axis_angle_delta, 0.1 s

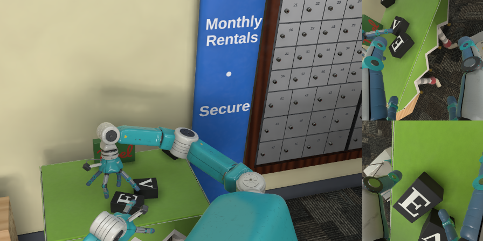R 592 -120 686, -19 21 -96, 16 -96 -24, 83, tips 0 -49 124, 97 0 108, 0 48 123, -97 0 108. L 394 74 771, 19 -72 -67, -97 -25 0, 126, tips 0 73 123, 73 0 123, 0 -73 123, -73 0 123. Camera -173 897 1769, 38 -76 -53, -88 -47 4

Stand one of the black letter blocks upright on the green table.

right position: -1.3 -1.1 -2.1; rotation: -0.09 0.26 0.96 4.2; gripper: 8.3; thumb: 0.0 0.0 0.0; index: 0.0 0.0 0.0; middle: 0.0 0.0 0.0; ring: 0.0 0.0 0.1
left position: 0.0 0.0 -0.1
